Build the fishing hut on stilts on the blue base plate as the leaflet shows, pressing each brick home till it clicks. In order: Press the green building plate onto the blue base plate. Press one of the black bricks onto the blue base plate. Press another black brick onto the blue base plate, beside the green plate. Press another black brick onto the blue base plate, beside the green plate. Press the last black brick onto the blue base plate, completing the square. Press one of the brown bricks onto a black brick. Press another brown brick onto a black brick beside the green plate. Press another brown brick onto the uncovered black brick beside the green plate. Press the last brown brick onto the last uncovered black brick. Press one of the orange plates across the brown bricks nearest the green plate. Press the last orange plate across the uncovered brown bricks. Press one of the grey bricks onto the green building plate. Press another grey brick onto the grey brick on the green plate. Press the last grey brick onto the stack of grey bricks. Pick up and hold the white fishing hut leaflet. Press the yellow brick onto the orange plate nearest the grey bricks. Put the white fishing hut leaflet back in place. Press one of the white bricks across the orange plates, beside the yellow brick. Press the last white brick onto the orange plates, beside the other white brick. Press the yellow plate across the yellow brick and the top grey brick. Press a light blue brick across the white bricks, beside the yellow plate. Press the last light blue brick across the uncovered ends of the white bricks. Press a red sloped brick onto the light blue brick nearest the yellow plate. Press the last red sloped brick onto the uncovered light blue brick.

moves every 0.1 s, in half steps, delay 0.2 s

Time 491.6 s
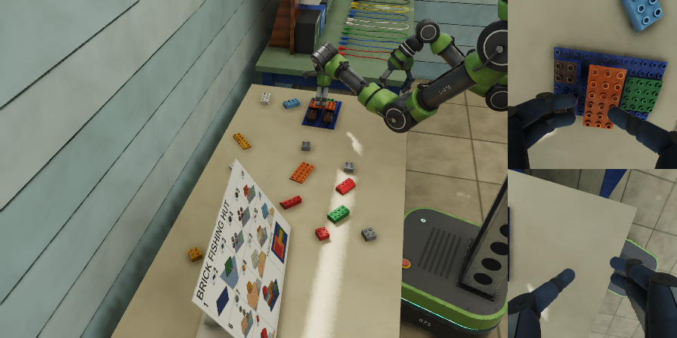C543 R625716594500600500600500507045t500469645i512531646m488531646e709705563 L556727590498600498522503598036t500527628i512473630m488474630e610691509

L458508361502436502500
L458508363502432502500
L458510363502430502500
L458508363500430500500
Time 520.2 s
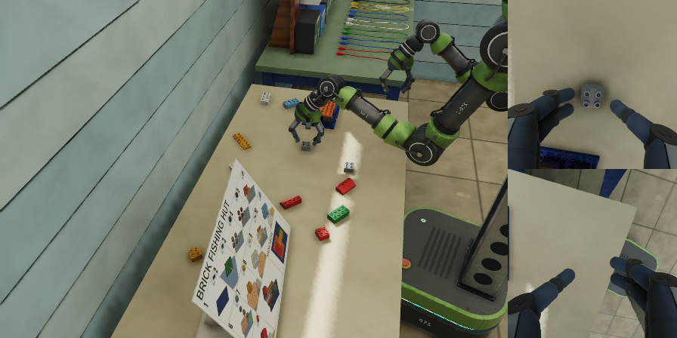C543 R625716594500600500600500507045t500469645i512531646m488531646e709705563 L538738545500600500401500516045t500532645i512469646m488469647e622701490

hold
hold
hold
Lt500496500i500504500m500505500
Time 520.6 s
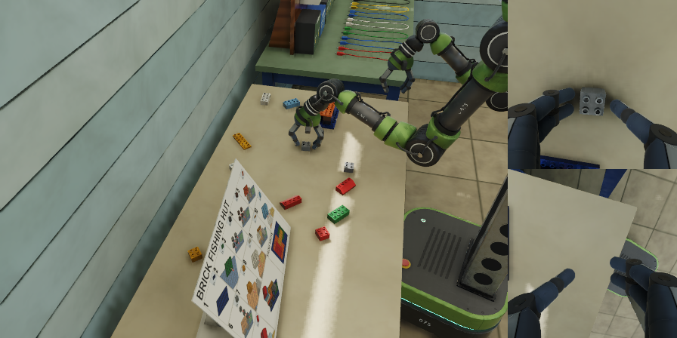C543 R625716594500600500600500507045t500469645i512531646m488531646e709705563 L538740545500600500401500516045t500532645i512469646m488469647e622701490

Lt500488500i500512500m500513500
Lt500494500i500505500m500505500
Lt500494499i500505499m500506499
Lt500486495i500511497m500511496
Lt500478491i500518494m500518494
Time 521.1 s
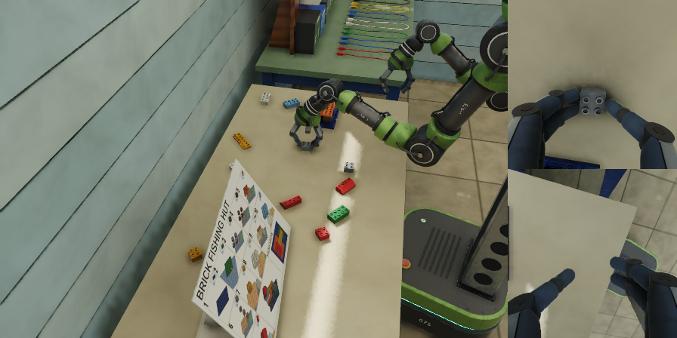C543 R625716594500600500600500507045t500469645i512531646m488531646e709705563 L538740545500600500401500516031t500524645i512476647m488476647e622701490

L500496498t500479491i500518494m500518494
L500482498
L502462502t500480492m500518494
L508434518i500518494
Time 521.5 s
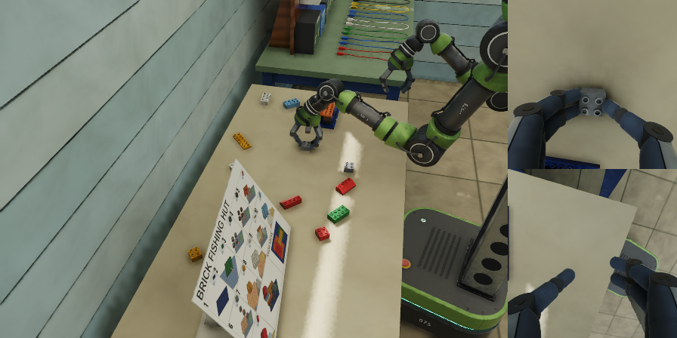C543 R625716594500600500600500507045t500469645i512531646m488531646e709705563 L538740545500600500401500516026t500521644i512478646m488478646e622701490

L517416540500502498500
L529422578500504498500
L542442609498508498500
L552468633498508496500
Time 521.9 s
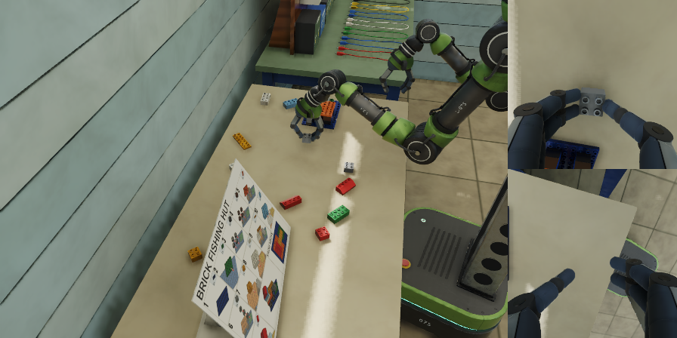C543 R625716594500600500600500507045t500469645i512531646m488531646e709705563 L540729549500600500401500516026t500521644i512478646m488478646e619699495

L554480639498508496500
L554488641500508496500
L552490641500510498500
L552492641502510498500
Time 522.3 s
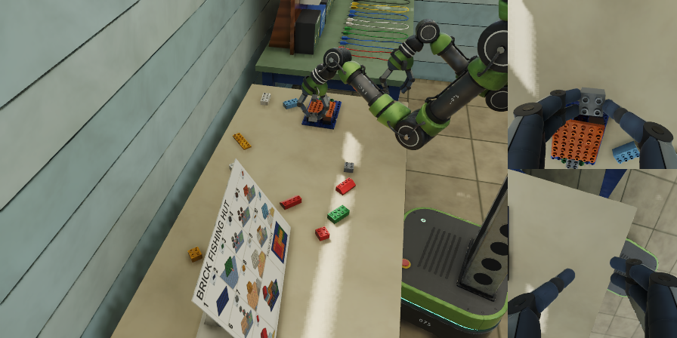C543 R625716594500600500600500507045t500469645i512531646m488531646e709705563 L548723573502600499402502521026t500521644i512478646m488478646e616693509

L552492639502508498500
L552498633502508496500
L548506621
L537526593500506498500
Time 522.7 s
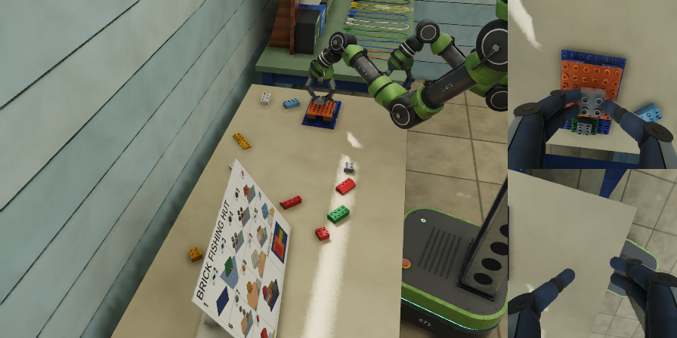C543 R625716594500600500600500507045t500469645i512531646m488531646e709705563 L557722598503600498404504526026t500521644i512478646m488478646e615684524

L525540562
L512544530
L504534510
L500520500
